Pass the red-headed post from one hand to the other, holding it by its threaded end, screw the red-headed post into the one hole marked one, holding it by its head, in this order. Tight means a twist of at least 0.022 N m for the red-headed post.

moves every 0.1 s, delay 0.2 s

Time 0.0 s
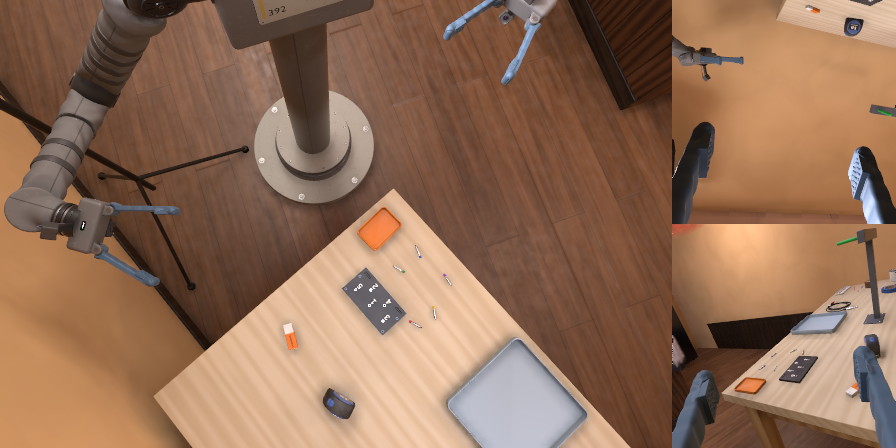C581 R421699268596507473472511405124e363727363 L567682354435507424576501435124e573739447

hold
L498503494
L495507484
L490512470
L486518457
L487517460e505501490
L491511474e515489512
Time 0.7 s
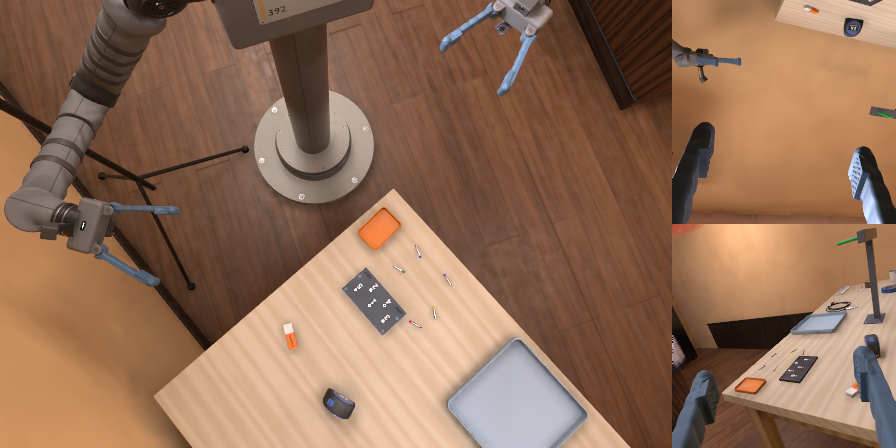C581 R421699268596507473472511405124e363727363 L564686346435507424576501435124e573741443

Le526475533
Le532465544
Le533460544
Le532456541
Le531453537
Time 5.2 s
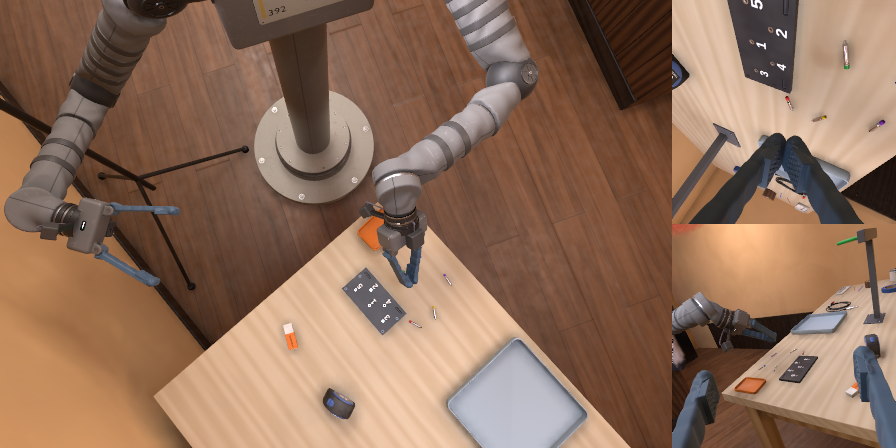C581 R421699268596507473472511405124e363727363 L541738247522573436574530560000e585698349

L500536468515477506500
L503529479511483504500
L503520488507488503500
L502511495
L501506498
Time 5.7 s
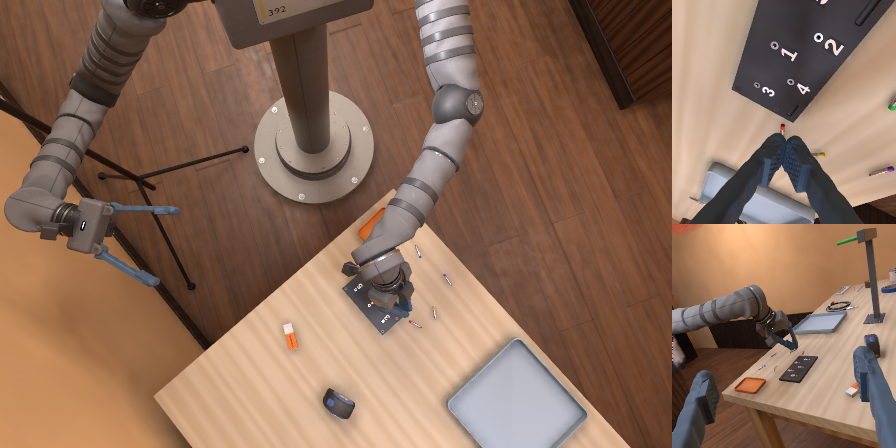C581 R421699268596507473472511405124e363727363 L541751235532586461551519584000e558693335

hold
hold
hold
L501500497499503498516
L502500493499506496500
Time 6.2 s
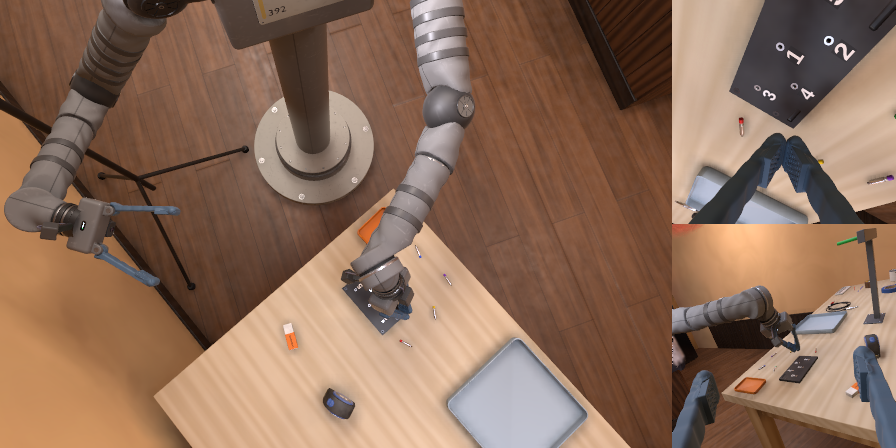C581 R421699268596507473472511405124e363727363 L541752234533587462549519585000e556693334

L503500487498511492500
L504500482497514490500
L503500479496517489500
L504500479495518488500
L503501479495518488500
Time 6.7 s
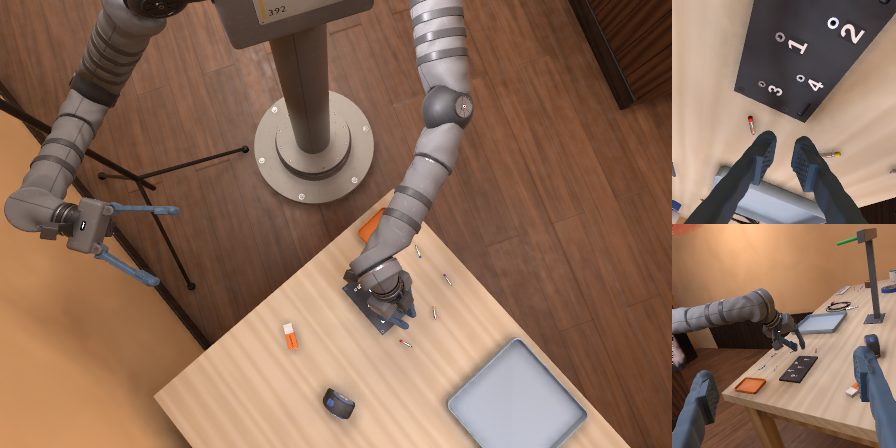C581 R421699268596507473472511405124e363727363 L543753229535582455563515576016e555692334

L504502479495518488500
L503503479495518488500
L503504479496517488500
L503506479496516489500
L503508480496514491500
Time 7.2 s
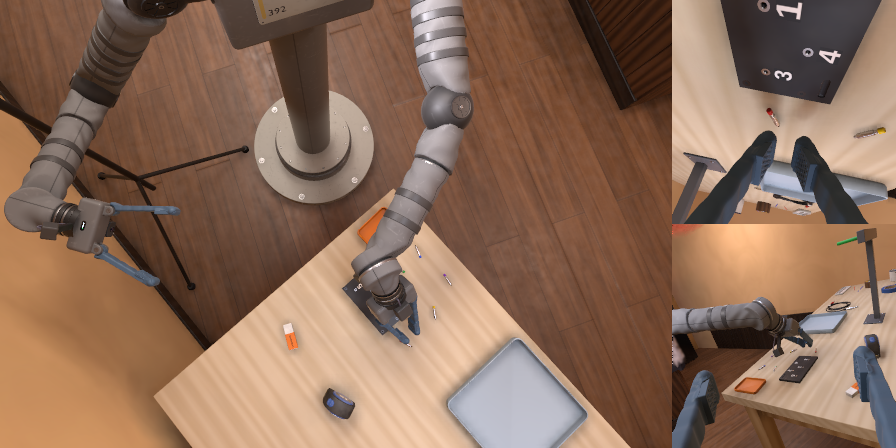C581 R421699268596507473472511405124e363727363 L544754220535572440583506556016e555692334

L503512483497509494500
L503514486
L501512491
L500510495
L500509499
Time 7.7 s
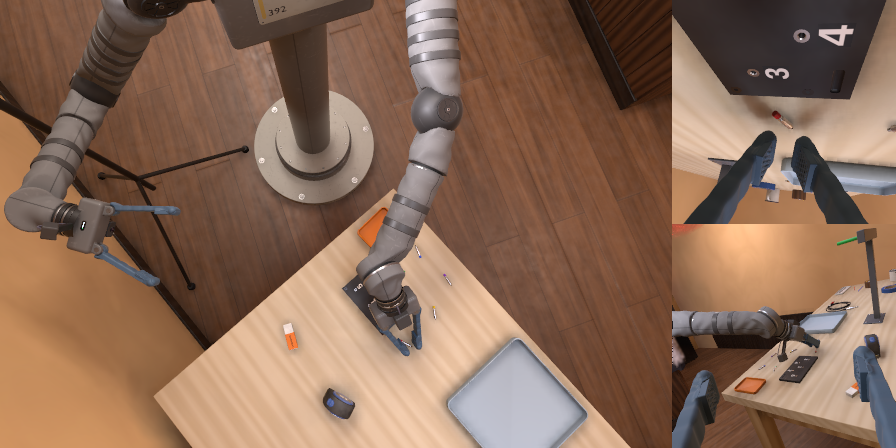C581 R421699268596507473472511405124e363727363 L545758212534567434589500545016e548692332

L500509500
L500506500
hold
hold
hold
